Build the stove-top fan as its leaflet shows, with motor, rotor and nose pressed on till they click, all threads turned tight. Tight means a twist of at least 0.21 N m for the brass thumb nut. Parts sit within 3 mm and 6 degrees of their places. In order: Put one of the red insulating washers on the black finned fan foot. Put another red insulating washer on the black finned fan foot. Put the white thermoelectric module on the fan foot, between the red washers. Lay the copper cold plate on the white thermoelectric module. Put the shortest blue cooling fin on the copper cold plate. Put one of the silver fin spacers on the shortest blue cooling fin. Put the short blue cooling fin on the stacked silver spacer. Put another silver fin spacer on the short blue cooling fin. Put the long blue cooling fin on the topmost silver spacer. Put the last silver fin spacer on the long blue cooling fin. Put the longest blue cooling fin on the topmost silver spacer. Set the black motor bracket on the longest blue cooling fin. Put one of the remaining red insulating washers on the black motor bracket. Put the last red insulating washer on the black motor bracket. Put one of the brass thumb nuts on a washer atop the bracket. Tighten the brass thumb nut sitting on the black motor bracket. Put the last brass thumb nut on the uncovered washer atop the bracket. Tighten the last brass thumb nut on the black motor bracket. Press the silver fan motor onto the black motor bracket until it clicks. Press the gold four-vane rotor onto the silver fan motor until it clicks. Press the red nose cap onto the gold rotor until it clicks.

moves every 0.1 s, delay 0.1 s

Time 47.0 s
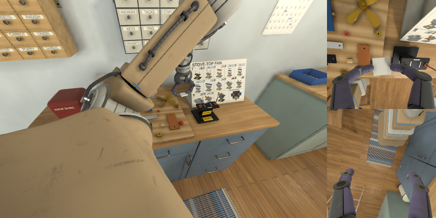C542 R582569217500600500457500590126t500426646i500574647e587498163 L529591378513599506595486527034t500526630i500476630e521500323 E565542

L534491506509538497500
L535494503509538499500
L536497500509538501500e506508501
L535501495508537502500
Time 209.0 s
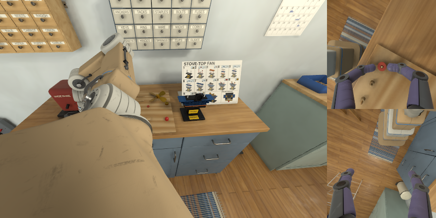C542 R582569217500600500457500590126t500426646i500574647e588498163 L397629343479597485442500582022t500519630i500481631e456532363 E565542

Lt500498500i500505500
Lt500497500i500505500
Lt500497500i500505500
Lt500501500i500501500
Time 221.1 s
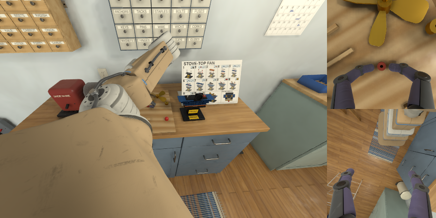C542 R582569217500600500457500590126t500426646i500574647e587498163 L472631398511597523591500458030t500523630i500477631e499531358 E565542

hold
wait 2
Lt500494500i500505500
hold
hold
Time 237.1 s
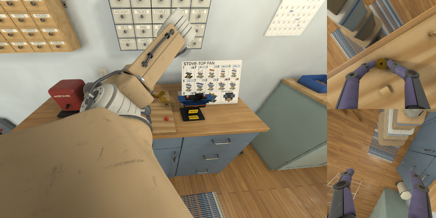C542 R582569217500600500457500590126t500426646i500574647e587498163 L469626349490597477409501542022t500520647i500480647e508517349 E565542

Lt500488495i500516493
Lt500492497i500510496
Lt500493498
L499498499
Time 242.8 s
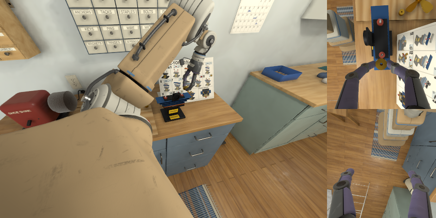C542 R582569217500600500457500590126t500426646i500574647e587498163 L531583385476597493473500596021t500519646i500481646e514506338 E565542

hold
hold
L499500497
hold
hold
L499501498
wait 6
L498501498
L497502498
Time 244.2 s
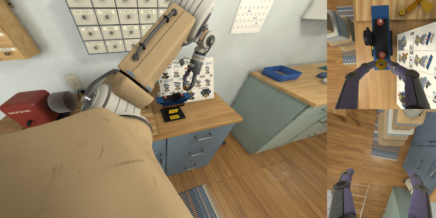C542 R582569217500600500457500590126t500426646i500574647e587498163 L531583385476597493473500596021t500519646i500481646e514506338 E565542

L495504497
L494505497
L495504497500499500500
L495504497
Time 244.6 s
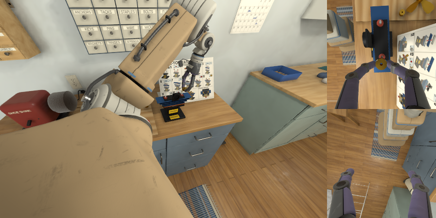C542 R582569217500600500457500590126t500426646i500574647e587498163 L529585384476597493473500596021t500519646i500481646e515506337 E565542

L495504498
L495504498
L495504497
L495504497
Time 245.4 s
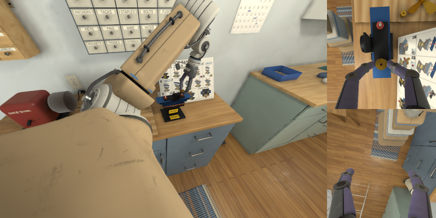C542 R582569217500600500457500590126t500426646i500574647e587498163 L527588384476597493472500596021t500519646i500481646e516507336 E565542

L499506498
L499506498
L499506498500500499500
L499504498t500491497
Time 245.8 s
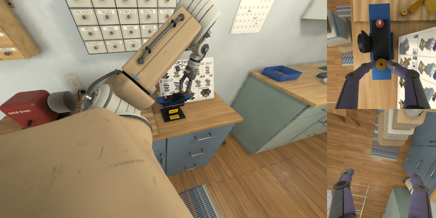C542 R582569217500600500457500590126t500426646i500574647e587498163 L527591384476597493472500596021t500519646i500481646e517508336 E565542

L499499498500500500500t500490497i500513496
Lt500489496
hold
hold
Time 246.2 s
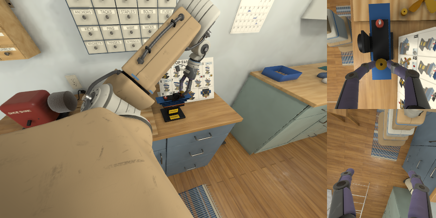C542 R582569217500600500457500591126t500426646i500574647e587498163 L527591384476597492472501596021t500519646i500481646e517508336 E565542

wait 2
Lt500494498i500508497
L500499498t500499500i500502500
L500492498500500499500t500502500i500498500
L499487498499500497500t500503500i500496500
L498490497497499493500t500503500
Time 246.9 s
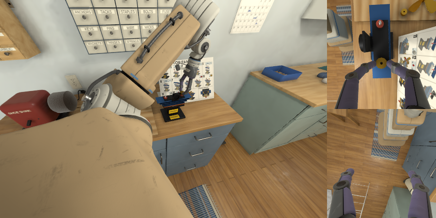C542 R582569217500600500457500590126t500426646i500574647e587498163 L527589384476597492472501596024t500520647i500480647e516507336 E565542

L497497498496499490500t500504500
L497500499497499490500
L498501499498497492500i500499500
L498501498499486497500
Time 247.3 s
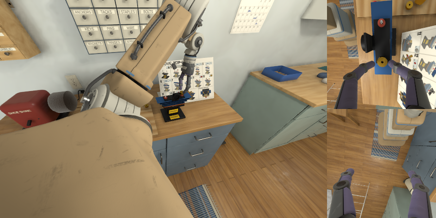C542 R582569217500600500457500590126t500426646i500574647e587498163 L527587384489599488472509596031t500524646i500477646e511503338 E565542

L499500498501472502500
L499500498503458505500
L499501498504450507500
L499502498504446508500
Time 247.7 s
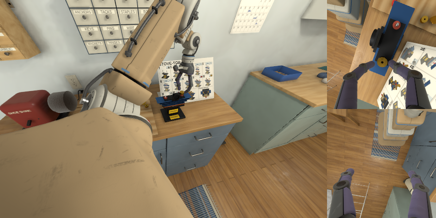C542 R582569217500600500457500590126t500426646i500574647e587498163 L527587384494599486430506571032t500525646i500476646e507501339 E565542

L499504498504445508500
L500505498504445508500e498499501
L500507498504448508500
L500507499504456506500
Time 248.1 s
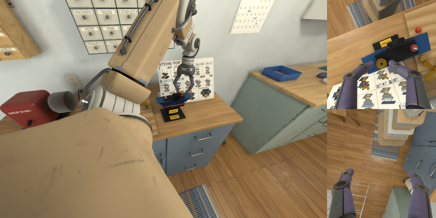C542 R582569217500600500457500590126t500426646i500574647e587498163 L527589384493599486400492497032t500525646i500476646e505500339 E565542

L499506498503467504500
L499504498502482502500
hold
hold
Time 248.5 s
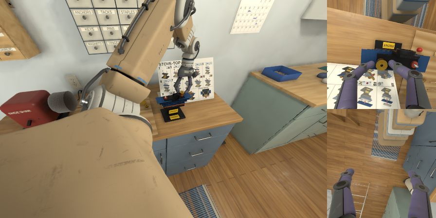C542 R582569217500600500457500590126t500426646i500574647e587498163 L527591384493599486411488457032t500525646i500476646e504499340 E565542

hold
hold
Lt500494500i500504500
hold
Lt500494500i500504501
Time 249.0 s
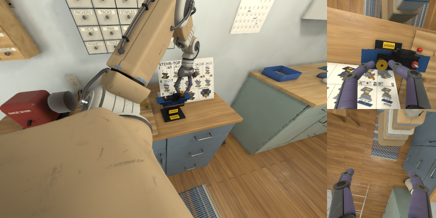C542 R582569217500600500457500590126t500426646i500574647e587498163 L527591384493599486411488457030t500523646i500477646e504499340 E565542

Lt500499499i500504500
Li500502500
Lt500494498i500506498
Lt500489497i500511496
L499500498t500486496i500516494
L499500498499507499500
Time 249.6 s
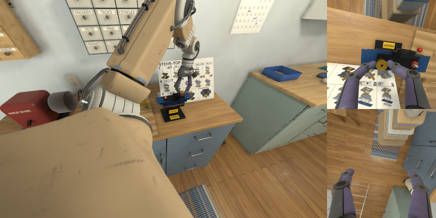C542 R582569217500600500457500590126t500426646i500574647e587498163 L527591384493599486411488457023t500520646i500481647e504499340 E565542

L500500499498519498500
L500500499498527497500
L500500498498530496500
L500500498498536495500
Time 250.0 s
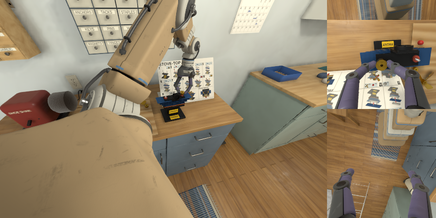C542 R582569217500600500457500590126t500426646i500574647e587498163 L527591384493599485404489475021t500519646i500481646e505500340 E565542

L500500499497545493500
L500500499496551492500
L500500498496554492500
L500501498496556492500
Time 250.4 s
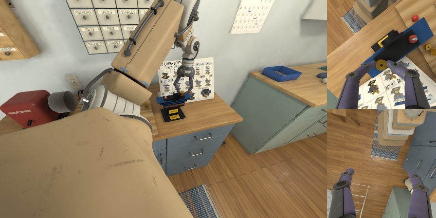C542 R582569217500600500457500590126t500426646i500574647e587498163 L527591384493599486409499542021t500519646i500482646e508502340 E565542

L501501498496556492500
L501501498496556491500
L501501498495556491500
L500500497495555492500
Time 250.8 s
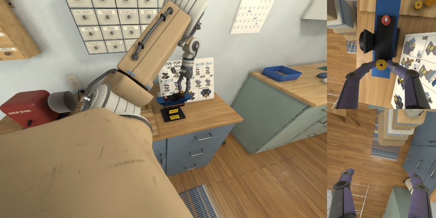C542 R582569217500600500457500590126t500426646i500574647e587498163 L527591384492599486460510591021t500519646i500481647e511505340 E565542

L500501497496555492500
L500501496496556492500e502506503
L500500496495556492500e498503503
L500500496495556492500e496501504
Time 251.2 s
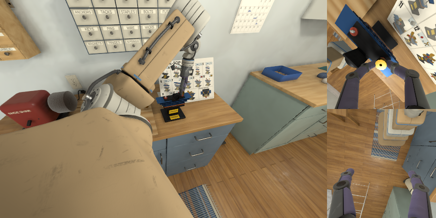C542 R582569217500600500457500590126t500426646i500574647e587498163 L527591384493599487550515585021t500518646i500481647e514509340 E565542

L499501497495555492500e496500503
L499500496495556492500e497500503
L499500496496555492500t500490496i500517493e499501503
L499501497496556492500e499501502
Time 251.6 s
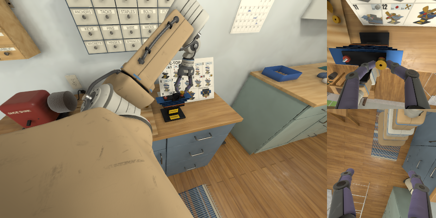C542 R582569217500600500457500590126t500426646i500574647e587498163 L527591384493599486597510520021t500518646i500481647e513509341 E565542

L499501497496556492500e497499502
L499500497496555492500
L499500497496554492500e497500504
L499501498495555492500e495498502
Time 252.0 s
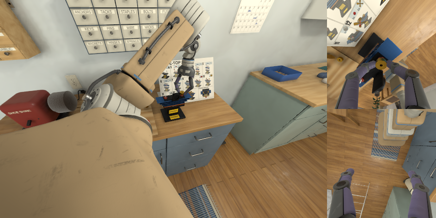C542 R582569217500600500457500590126t500426646i500574647e587498163 L527591384493599486586499449020t500518646i500481646e514510341 E565542

L499500497495554492500e496499503
L499500497496553492500e498501502
L499501497496550492500e498501502
L499500497496544494500e496499503
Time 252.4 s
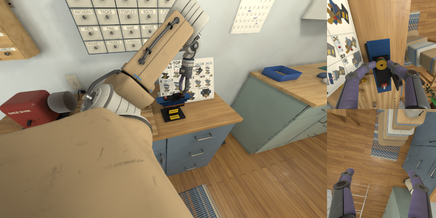C542 R582569217500600500457500590126t500426646i500574647e587498163 L527591384493599486521487403021t500519646i500482646e513509341 E565542

L499501497497535495500t500488496i500515495
L499501497497531495500e498502503
L499501497497529496500e496500503
L499501497498522497500
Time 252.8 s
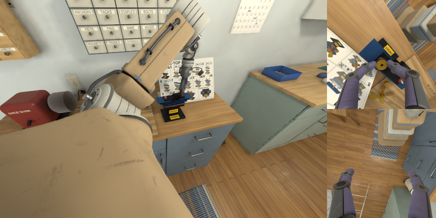C542 R582569217500600500457500590126t500426646i500574647e587498163 L527591384493599486460484410021t500519646i500482645e513510341 E565542

L499501497499510499500
hold
hold
hold
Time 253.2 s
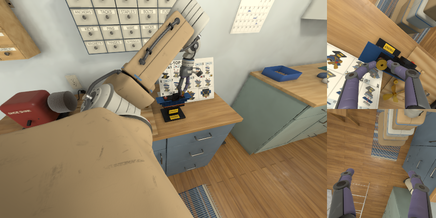C542 R582569217500600500457500590126t500426646i500574647e587498163 L527591384493599486438484423021t500519647i500482645e513510341 E565542

hold
L499500498t500494498i500507498
L499499498t500499500i500501500
L499496497t500502500i500498500
L498493497500498500500t500504499i500496500
L498491498501487502500
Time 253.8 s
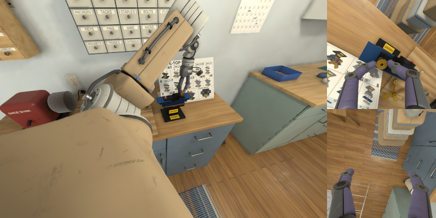C542 R582569217500600500457500590126t500426646i500574647e587498163 L527590384493599485438484423025t500521647i500480646e513509341 E565542

L499493498502475503500i500498500
L499496498502470504500t500502500
L499499498502467505500t500501500i500499501
L499501498503460506500i500499501
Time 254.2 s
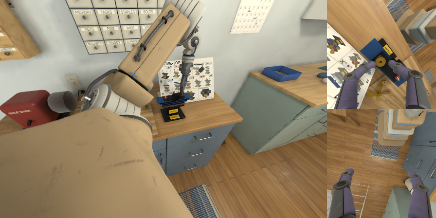C542 R582569217500600500457500590126t500426646i500574647e587498163 L527587384493599485471484406030t500525646i500478646e510506341 E565542

L499500498504452507500i500499501
L499500498505447508500i500499500
L499500498505444509500
L499500498504445508500e491491498
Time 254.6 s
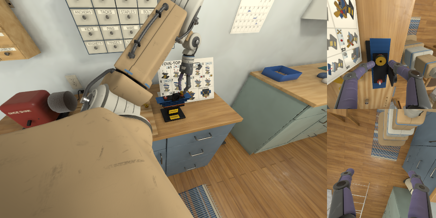C542 R582569217500600500457500590126t500426646i500574647e587498163 L526587384493599485543490410032t500525646i500476647e508503340 E565542

L499500498505444508500
L499500498505444508500
L500500498505445508500e499499500
L500500498504444508500e502502501
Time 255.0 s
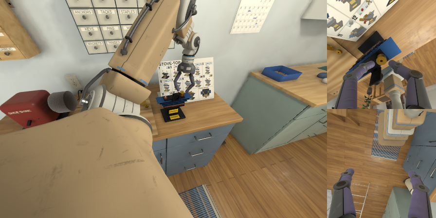C542 R582569217500600500457500590126t500426646i500574647e587498163 L527587384493599485596502473032t500525646i500476646e505499339 E565542

L499501498504446508500
L499500499504444509500e499501501
L499500498504444509500
L499500498504445508500e500501500
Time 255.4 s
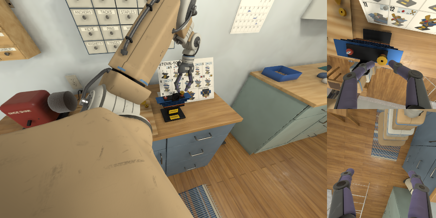C542 R582569217500600500457500590126t500426646i500574647e587498163 L526587384493599485584514552032t500525646i500476646e505500339 E565542

L499500498505444508500
L499501498504445508500e501501501
L500500498504444508500
L500501499504445509500e500502501
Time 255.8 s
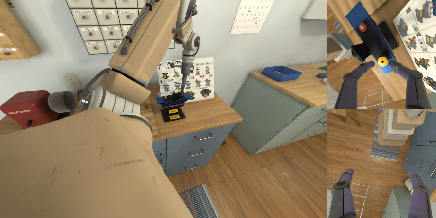C542 R582569217500600500457500590126t500426646i500574647e587498163 L526587384493599485515515598032t500525646i500476646e505500339 E565542

L499500498504445508500e501503501
L499500498504444508500
L499500498504443508500e499500501
L499501498504445508500
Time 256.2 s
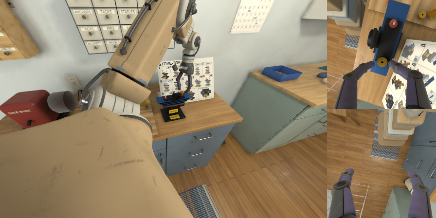C542 R582569217500600500457500590126t500426646i500574647e587498163 L527587384493599485437507577032t500525646i500476646e505499339 E565542

L499501498504444508500e501502501
L499502498504446508500
L499504499504450508500
L499506498503460506500
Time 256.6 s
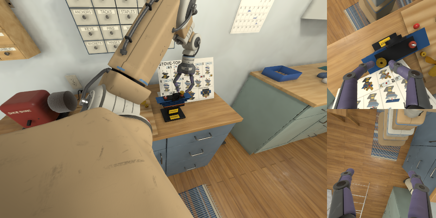C542 R582569217500600500457500590126t500426646i500574647e587498163 L527587384493599486401495516032t500525646i500476646e505499339 E565542

L499507498502467504500
L500506498503470504500
L500506498503473504500
L500504498501484502500
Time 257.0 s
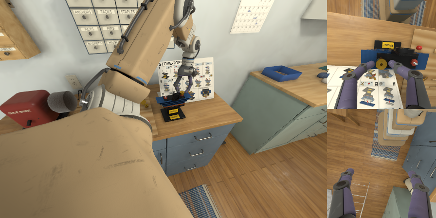C542 R582569217500600500457500590126t500426646i500574647e587498163 L527590383493599485410487457032t500525646i500476646e503499340 E565542

hold
hold
L499500499501500500500
hold
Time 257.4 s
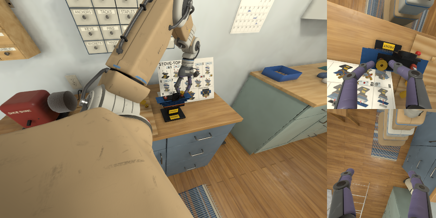C542 R582569217500600500457500590126t500426646i500574647e587498163 L527591383493599485415486449032t500525646i500476646e503499341 E565542

hold
Lt500495500i500504500
hold
Lt500495500i500504500
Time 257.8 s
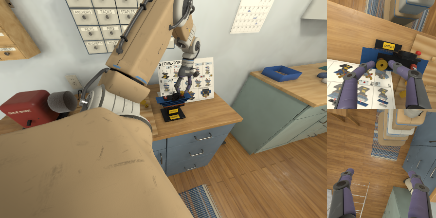C542 R582569217500600500457500590126t500426646i500574647e587498163 L527591384493599485415486449028t500523646i500478646e503499340 E565542

Lt500500499i500504500
Lt500497499i500504499
Lt500492498i500510497
Lt500488496i500515494
Li500515494
L499500498500502500500t500488496i500516494
L499500498499513498500
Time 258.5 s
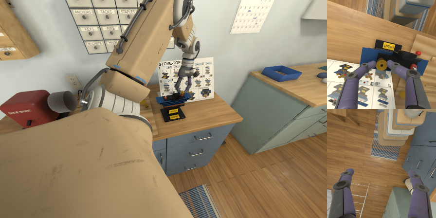C542 R582569217500600500457500590126t500426646i500574647e587498163 L527591384493599485415487449023t500520646i500480646e503499340 E565542

L499500499498525496500
L499500499498529496500t500491497i500513496
L499500499498531496500t500492497i500512496
L500500499497540494500t500491497i500514495
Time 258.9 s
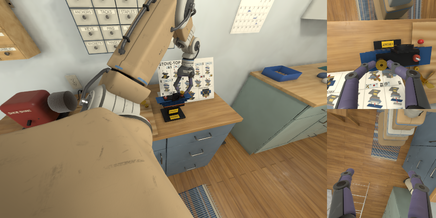C542 R582569217500600500457500590126t500426646i500574647e587498163 L527591384493599485402490483023t500520646i500480646e504500340 E565542

L500500499496548493500t500490497i500515495
L500500499496554492500t500489496i500516494
L500501499496554492500
L500501499496554491500
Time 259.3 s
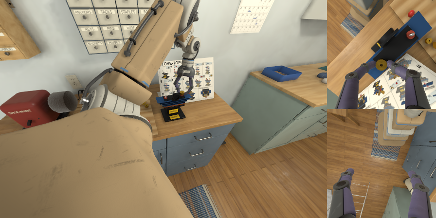C542 R582569217500600500457500590126t500426646i500574647e587498163 L526591384492599485415501553022t500519646i500480646e507502340 E565542

L501501498496554491500e508511503
L501501498496554492500
L501501498495556492500
L501501497495556491500
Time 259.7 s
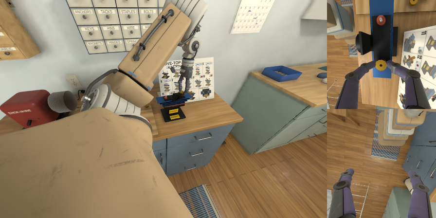C542 R582569217500600500457500590126t500426646i500574647e587498163 L526591384492599486481512597022t500519645i500480646e511506340 E565542

L501501497495555491500
L500501496495556491500e500504503
L499500497495555492500e497499502
L499500497495555492500
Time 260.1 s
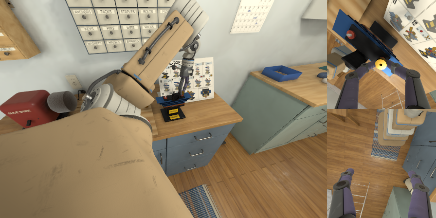C542 R582569217500600500457500590126t500426646i500574647e587498163 L527591384493599485560516578021t500518645i500480646e513510341 E565542

L499501497495555491500e498503503
L498500497496556491500e498499501
L499500498496556492500e497498501
L499500498496554492500e497499502
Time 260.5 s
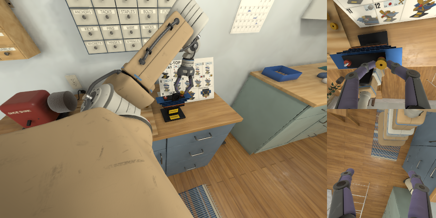C542 R582569217500600500457500590126t500426646i500574647e587498163 L527591384493599485599508507021t500519645i500481646e513510341 E565542

L499500498496554491500e497499502
L499501498496555492500e498500502
L499501498496554492500e498500502
L500500498496554492500e498500503
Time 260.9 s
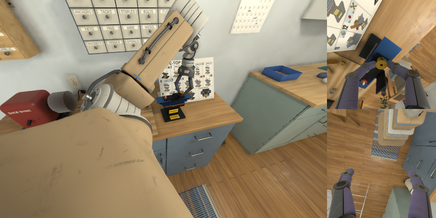C542 R582569217500600500457500590126t500426646i500574647e587498163 L527591384492599485573496432021t500519646i500482645e513510341 E565542

L500500498495555491500e497500502
L500501497495552492500e497500502
L499500497496549492500e497500502
L499500497497541493500e497498501
